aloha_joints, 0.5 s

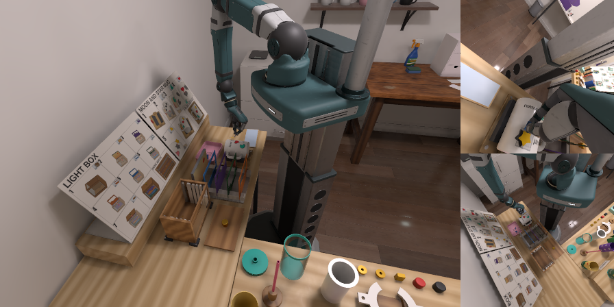R joints 77 69 110 32 151, 127 -275 132, 29 3 -96, -58 80 -16, 0, tips 16 41 124, 17 52 125, 7 45 63. Torso joints 936. Base. Camera 473 650 849, -24 -72 -65, -93 35 -5
[1.344, 1.202, 1.928, 0.553, 2.639, 0.00, 0.016, 0.041, 0.124, 0.017, 0.052, 0.125, 0.007, 0.045, 0.063, 0.936, 0.000, 0.000, 0.000]

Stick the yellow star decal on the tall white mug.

[1.345, 1.237, 1.903, 0.543, 2.619, 0.00, 0.018, 0.052, 0.120, 0.019, 0.041, 0.121, 0.007, 0.044, 0.064, 0.936, 0.000, 0.000, 0.001]
